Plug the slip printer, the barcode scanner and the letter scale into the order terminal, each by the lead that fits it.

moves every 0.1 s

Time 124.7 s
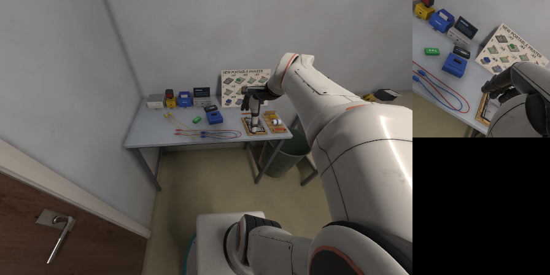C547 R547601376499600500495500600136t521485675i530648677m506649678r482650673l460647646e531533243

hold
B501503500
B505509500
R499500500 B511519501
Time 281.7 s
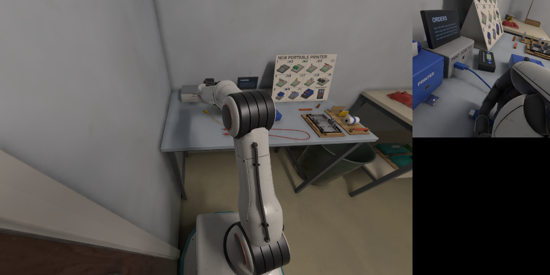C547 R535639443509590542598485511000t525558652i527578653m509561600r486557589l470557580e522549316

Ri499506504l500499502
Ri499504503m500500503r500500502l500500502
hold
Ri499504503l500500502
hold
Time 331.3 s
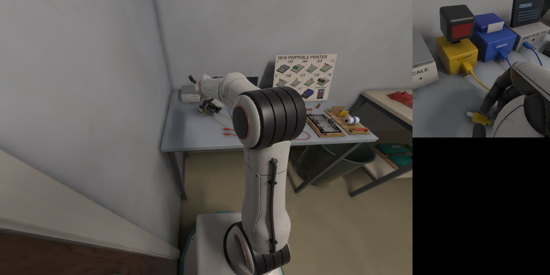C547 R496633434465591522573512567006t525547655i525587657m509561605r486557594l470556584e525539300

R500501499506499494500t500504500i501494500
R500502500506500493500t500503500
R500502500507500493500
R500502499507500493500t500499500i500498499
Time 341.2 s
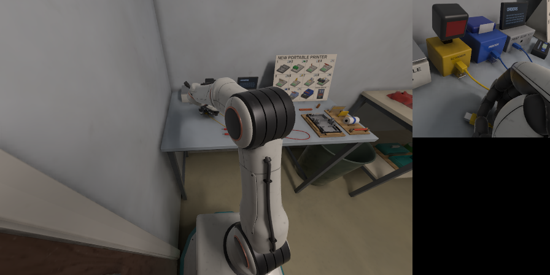C547 R497637435477592532581500559000t525559654i528575656m508562602r486557591l470556582e522540302

R498499499507501492500m500500495r500500496l501501496
R499500499m501500496r500500496l501501496
Rm501500496r500501496
Rm500500496r500501496l500501497
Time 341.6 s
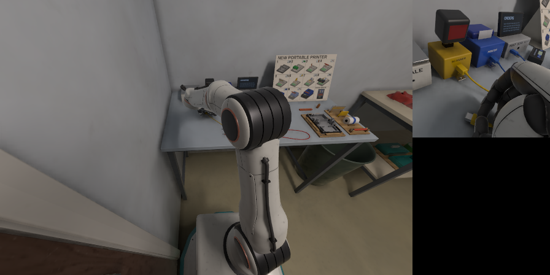C547 R496637435481591537581493558000t525559653i527575656m509562597r486557586l470557578e520541301

R501499499i500496498m500500497
R502499500t500501499i500499499m500500501r499500500l501500500
R504499501500499499500t500494501i499506500m500498505r500498504l500500504
R505499502499499501500t500489502i499510501m499500510r500500509l500500505
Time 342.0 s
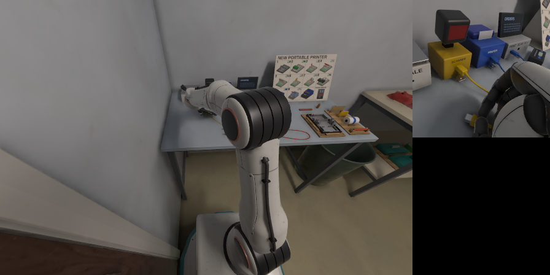C547 R497637436482591536581493559000t525556653i526579656m509560599r486556587l470557579e521541302

R505499502497500505500t500490502i499509501l500500505
R506500502494500509500t499491501m500502505
R505501502492500510500t499494501l500499502
R504500502495500507500t499495501m500500501
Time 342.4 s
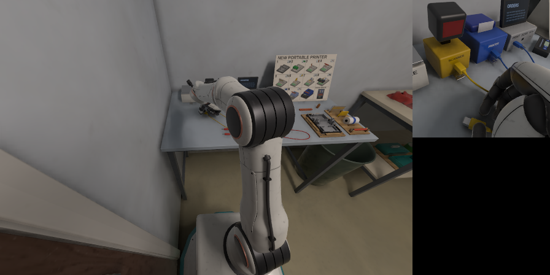C547 R498637436471591528581508558006t525547654i526586657m509562605r486557593l469557583e523541303

Rr500500501l500499501
R501499499500500501500l501499501
Rt499499501
Rt499500501
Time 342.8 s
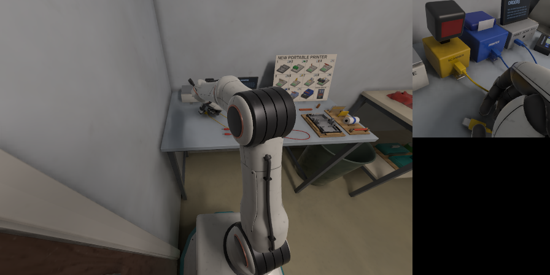C547 R498637437469591528581509558008t524545654i526586657m509562606r486557594l470556584e523541303

R500500499500500501500t500502501i500498500l500500501
R501501499496500505500t500501500i500499499
R502501499493500509500t500503499i500497498m500500498r500500498l500500499
R501501499494500509500t500505498i500495498m500499495r500500496l501500496
